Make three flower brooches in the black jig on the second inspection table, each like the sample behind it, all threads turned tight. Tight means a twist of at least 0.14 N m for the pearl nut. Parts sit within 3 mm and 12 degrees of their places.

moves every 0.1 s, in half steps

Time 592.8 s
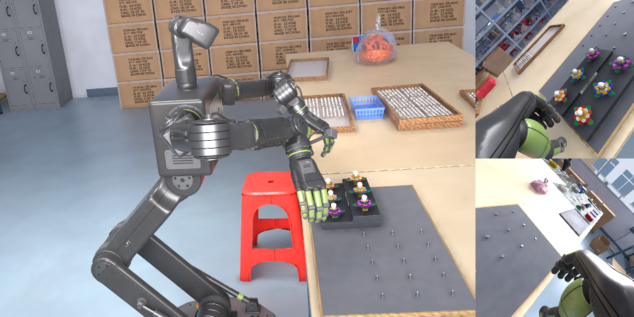C520 R533663584499600500526500403056t514511624i521582625m504582625r487583622l473585609e474599555 L548665698500600500407500538025t515473625i521434625m504433625r487433622l472431609e524628785

R538510591500502498500e593468555 L496478610500492500500
R537514598e599472570 L494480608500492502500
R537520596e594486573 L494478608500490500500
R536526594 L494476606500490500500
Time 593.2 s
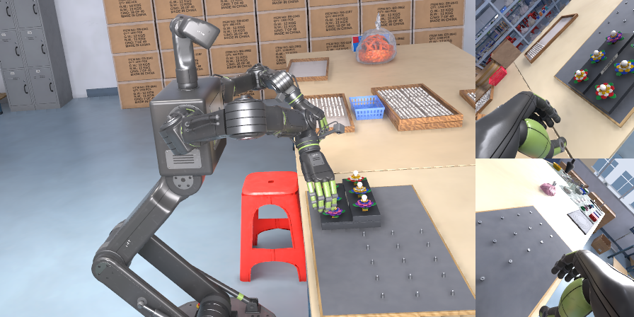C520 R542667605500600500525500403056t514511624i521582625m504582625r487583622l473585609e495594569 L548661722501600500405501532025t515473625i521434625m504433625r487433622l472431609e503623804

R538530593 L493476604500492500500
R538534589 L493478604500492500500
R535536584 L494478606500490502500
R524528563 L495478604500490500500
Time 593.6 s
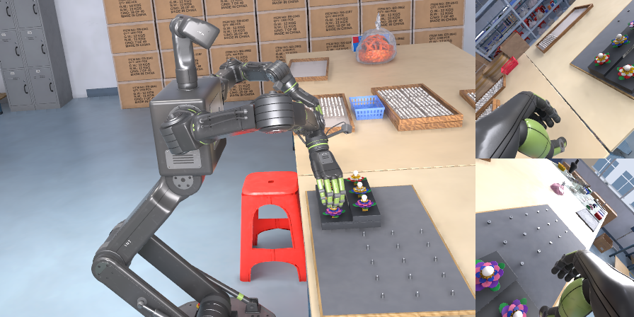C520 R550675625500600500525500403056t514511624i521582625m504582625r487583622l473585609e511598587 L547656745500600500403500525025t515473625i521434625m504433625r487433622l472431609e478618814

R514518538 L495478600502492500500
R507512519 L494480580502494500500
R506508511 L494484557500494500500
R503504506 L497492531
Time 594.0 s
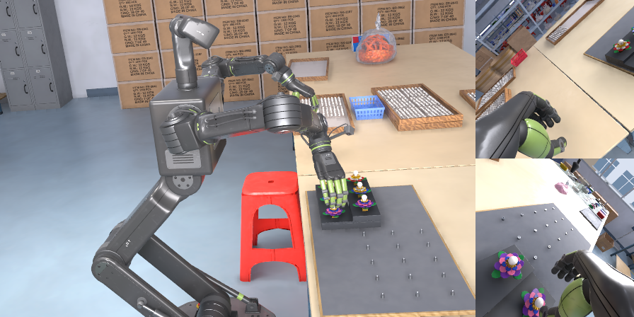C520 R552678631500600500525500403056t514511624i521582625m504582625r487583622l473585609e515601593 L546652764500600500402500520025t515473625i521434625m504433625r487433622l472431609e462614815

R500500502
hold
hold
hold
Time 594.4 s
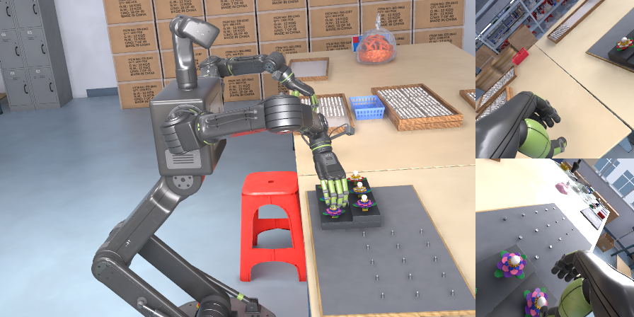C520 R553679632500600500525500403056t514511624i521582625m504582625r487583622l473585609e516601593 L546652765500600500402500519025t515473625i521434625m504433625r487433622l472431609e461614815

hold
L497496496
R495498497
hold
L497498496
hold
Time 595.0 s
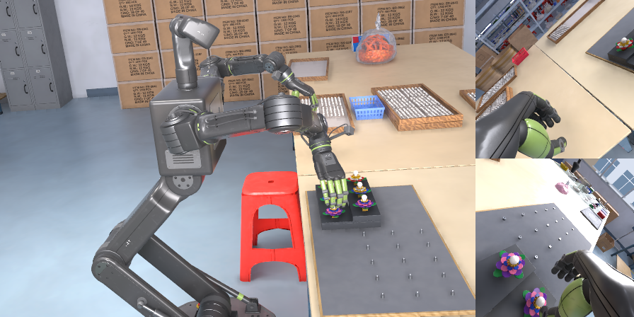C520 R552679632500600500525500403056t514511624i521582625m504582625r487583622l473585609e516601593 L546652765500600500402500519025t515473625i521434625m504433625r487433622l472431609e462614815

hold
R501514504
R501530508
R499532504
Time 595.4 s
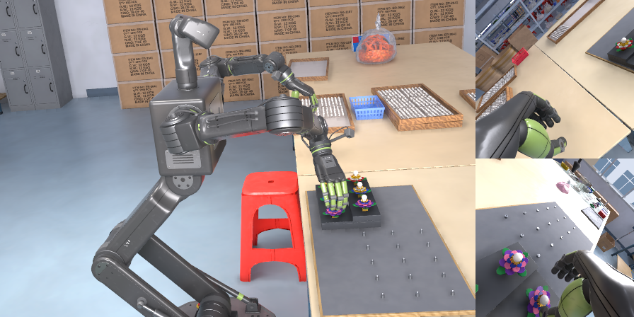C520 R553682633500600500525500403056t514511624i521582625m504582625r487583622l473585609e517603594 L546652765500600500402500519025t515473625i521434625m504433625r487433622l472431609e462614815

R500524498
R499518494
R497512494
hold
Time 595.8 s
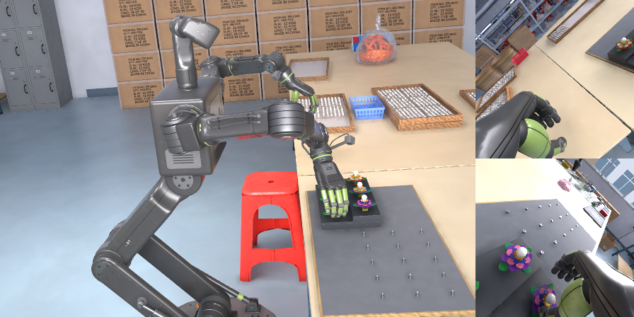C520 R553687632500600500525500403056t514511624i521582625m504582625r487583622l473585609e517606594 L546652765500600500402500519025t515473625i521434625m504433625r487433622l472431609e462614815

hold
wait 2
R496498499
R496498499498500500500
R495498497
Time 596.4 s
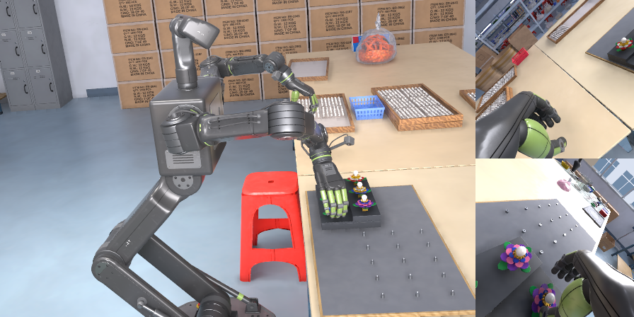C520 R552687632500600500525500403056t514511624i521582625m504582625r487583622l473585609e517606594 L546652765500600500402500519025t515473625i521434625m504433625r487433622l472431609e462614815

hold
hold
hold
R498500498
R496500499
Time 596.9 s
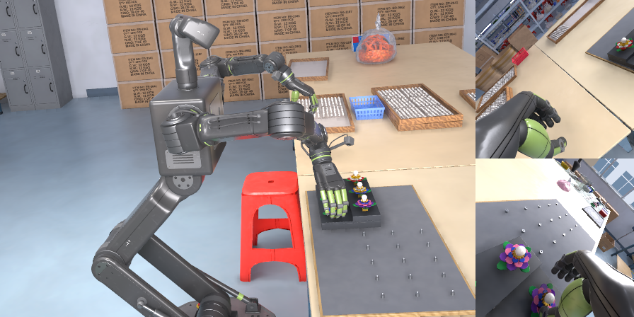C520 R552687632500600499525500403056t514511624i521582625m504582625r487583622l473585609e517606594 L546652765500600500402500519025t515473625i521434625m504433625r487433622l472431609e462614815

hold
R495498497
hold
hold
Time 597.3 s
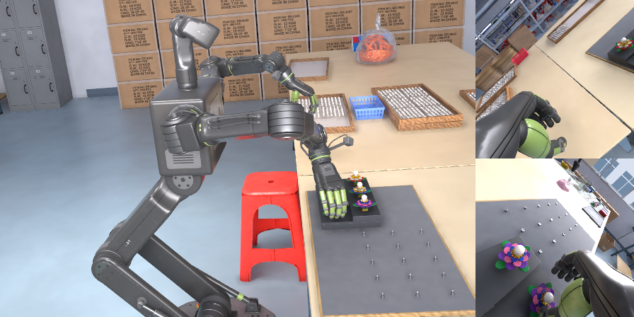C520 R552687632500600499525500403056t514511624i521582625m504582625r487583622l473585609e517606594 L546652765500600500402500519025t515473625i521434625m504433625r487433622l472431609e462614815

hold
R498494502
R499490508502500500500t501507500i500494500m500494500r500494500l500494500
R499488520t501513500i500488500m500488500r500488500l500488500
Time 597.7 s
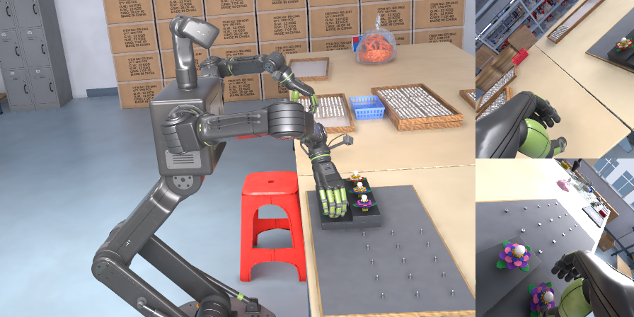C520 R552686633500600500525500403054t515512624i521581625m504581625r487582622l473584609e517605594 L546652765500600500402500519025t515473625i521434625m504433625r487433622l472431609e462614815

R498490529t500513500i500488500m500488500r500488500l500488500
R497494519t500510500i500490500m500490500r500489500l500490500
Rt500502500i500499500m500499500r500494500l500495500
R498498498t500502500i500497500m500497500l500497500
